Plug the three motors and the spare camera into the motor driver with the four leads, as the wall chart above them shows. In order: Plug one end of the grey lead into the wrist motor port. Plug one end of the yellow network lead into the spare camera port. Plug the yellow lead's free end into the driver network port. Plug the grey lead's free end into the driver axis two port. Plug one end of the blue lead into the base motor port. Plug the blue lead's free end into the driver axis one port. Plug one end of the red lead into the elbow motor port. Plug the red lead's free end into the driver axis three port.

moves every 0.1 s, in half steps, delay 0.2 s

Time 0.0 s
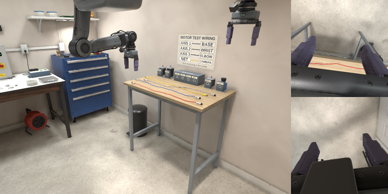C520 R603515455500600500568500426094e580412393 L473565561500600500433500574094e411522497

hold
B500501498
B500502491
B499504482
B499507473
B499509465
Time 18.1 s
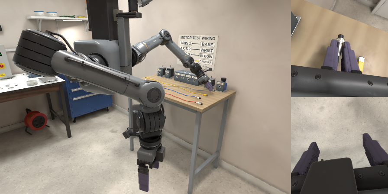C520 R501615366500600500463500407094e436512359 L631612589559571462446500416014e530512615

L491492528501462502500
L492492530501462502500
L492494533502462499500
L491496531500462500500
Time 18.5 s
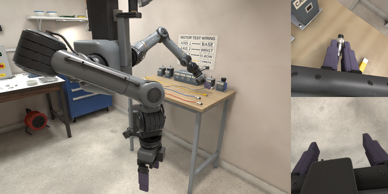C520 R501615366500600500463500407094e436512359 L629610596567572481473499404014e527508616

L491496531501464502500
L493496532501464502500
L493498532500462500500
L493500535500460500500
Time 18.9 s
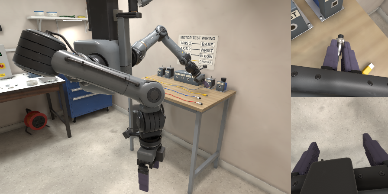C520 R501615366500600500463500407094e436512359 L627609603569572501501500400014e526506616

L493500535501462502500e513498487
L496502533501462502500e519500484
L501504532500462500500e523508484
L502504531500462500500
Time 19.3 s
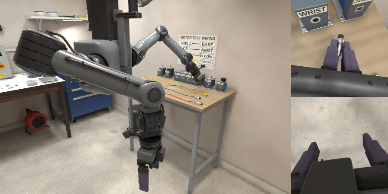C520 R501615366500600500463500407094e436512359 L625609611566572521530500405014e528506614

L503504528501462502500
L506506522501462502500
L505506513500470500500
L502502508500480500500
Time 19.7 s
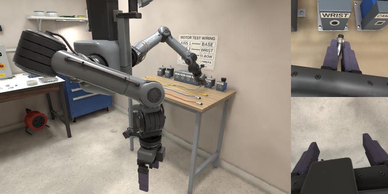C520 R501615366500600500463500407094e436512359 L626610617557572539557500418014e535509609

L501502506500488500500
hold
L500500500
hold
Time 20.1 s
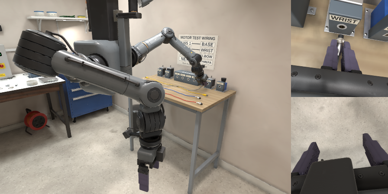C520 R501615366500600500463500407094e436512359 L627611619551572547568500426014e539510606

hold
L508498505
L514496512
L514496512
